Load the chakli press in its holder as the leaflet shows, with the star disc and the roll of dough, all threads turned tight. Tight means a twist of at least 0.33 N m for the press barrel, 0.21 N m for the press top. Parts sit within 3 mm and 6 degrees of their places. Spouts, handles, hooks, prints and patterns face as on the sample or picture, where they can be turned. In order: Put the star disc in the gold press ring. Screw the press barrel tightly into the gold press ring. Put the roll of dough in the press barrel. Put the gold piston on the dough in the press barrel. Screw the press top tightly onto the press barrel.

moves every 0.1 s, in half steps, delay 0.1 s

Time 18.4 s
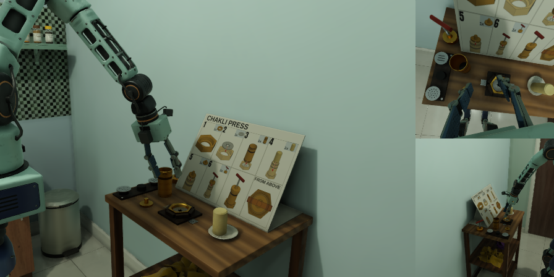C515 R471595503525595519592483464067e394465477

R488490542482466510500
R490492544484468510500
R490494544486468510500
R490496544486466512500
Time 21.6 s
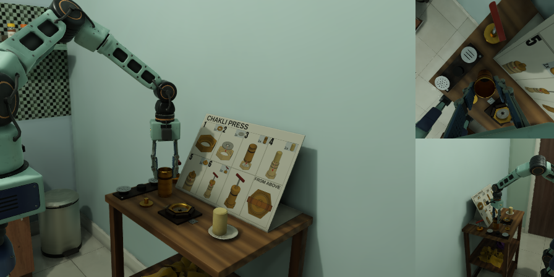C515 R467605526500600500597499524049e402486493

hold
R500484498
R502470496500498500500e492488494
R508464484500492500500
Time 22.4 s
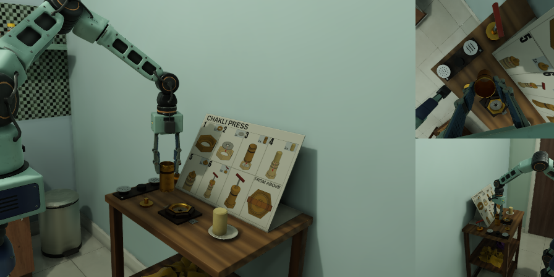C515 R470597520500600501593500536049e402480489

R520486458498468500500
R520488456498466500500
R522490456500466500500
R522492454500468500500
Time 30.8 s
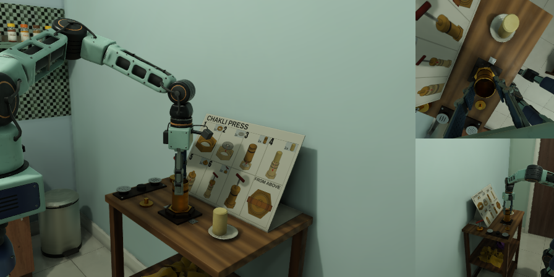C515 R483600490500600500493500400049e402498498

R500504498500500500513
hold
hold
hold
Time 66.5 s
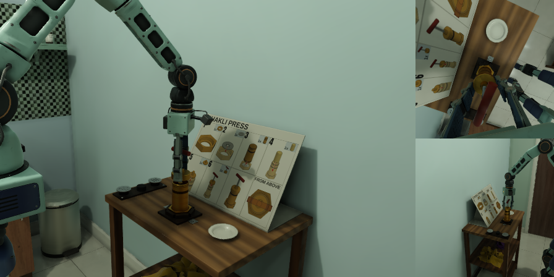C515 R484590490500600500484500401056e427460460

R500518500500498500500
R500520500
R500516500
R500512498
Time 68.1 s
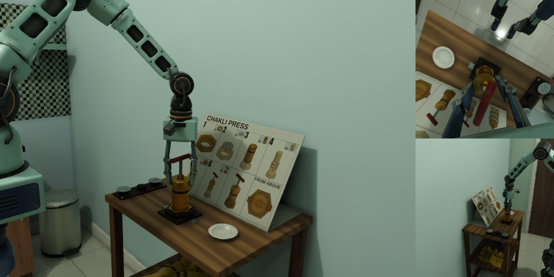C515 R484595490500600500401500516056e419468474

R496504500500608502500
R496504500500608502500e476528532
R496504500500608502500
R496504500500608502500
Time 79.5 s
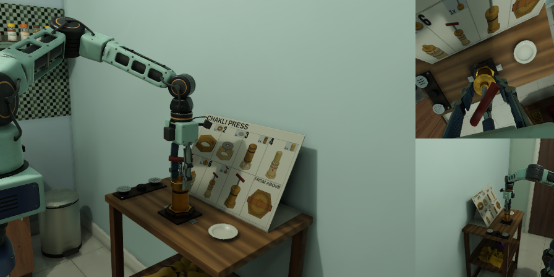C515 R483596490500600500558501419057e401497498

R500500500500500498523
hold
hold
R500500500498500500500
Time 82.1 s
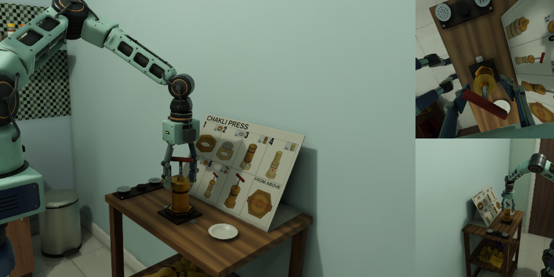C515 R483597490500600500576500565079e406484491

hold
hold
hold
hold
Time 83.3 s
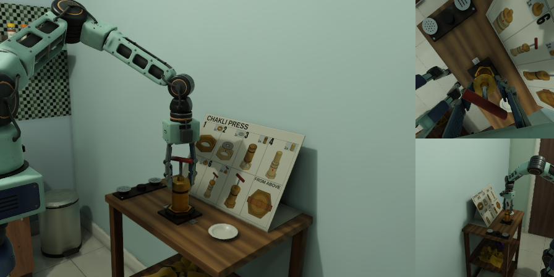C515 R483597490500600500592500540057e405487493

R500500500500556500500
R500500500500548502500e494518510
R500500500500538502500
R500500500500528500500
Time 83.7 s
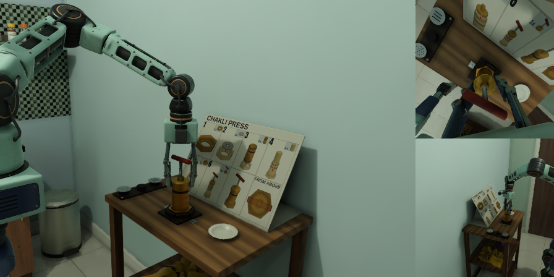C515 R483597490500600500600500505057e403490494

R500500500500522502500
hold
R500500500500510502500
hold
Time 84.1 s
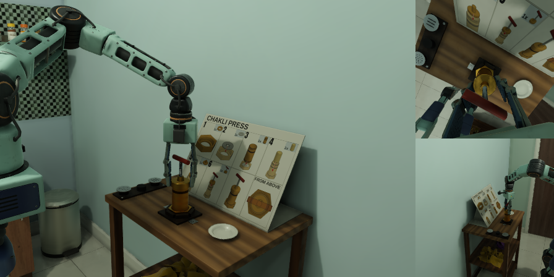C515 R483597490500600500600500496057e403491495

hold
R500500500500508502525
hold
hold
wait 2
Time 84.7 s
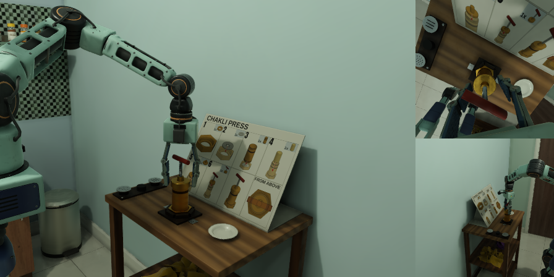C515 R483597490500600500600500493077e403491495

hold
hold
hold
R500478500500500500508
R500452500
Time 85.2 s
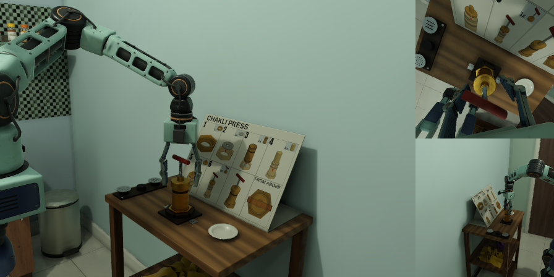C515 R483597490500600500600500492082e403491495

R500426500e482466486
R500408500e476460482
R494402496e474456478
R484410488500500500500e470456476
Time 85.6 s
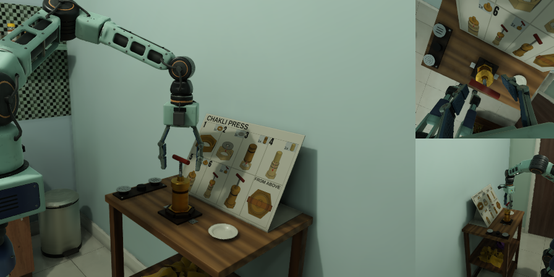C515 R483582490500600500600500492090e400484492

R474434478e466462478
R470454474
R472472478
R480484484
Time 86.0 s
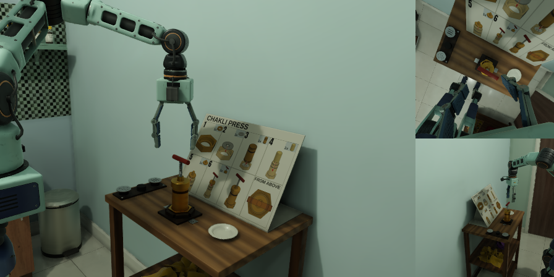C515 R478566486500600501600500492090e393475487

R492494492
hold
R500502500
hold
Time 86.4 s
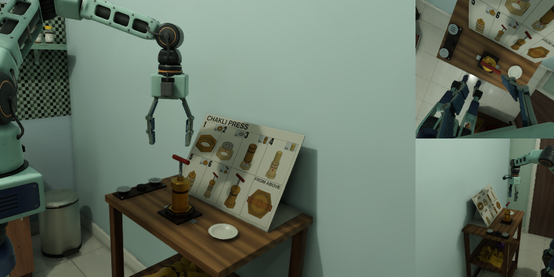C515 R476564484500600500600500492090e390473485

hold
hold
hold
hold
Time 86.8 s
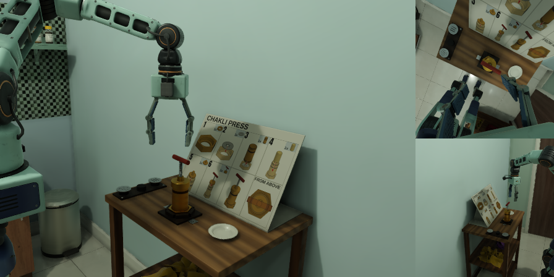C515 R476564484500600500600500492090e390473485

hold
hold
hold
hold
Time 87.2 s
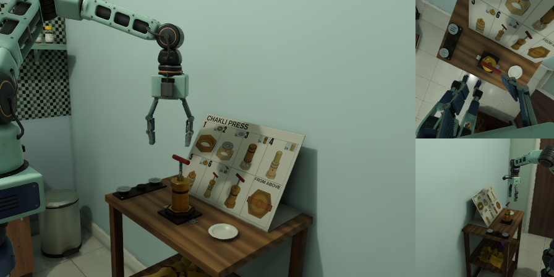C515 R476564484500600500600500492090e390473485

done
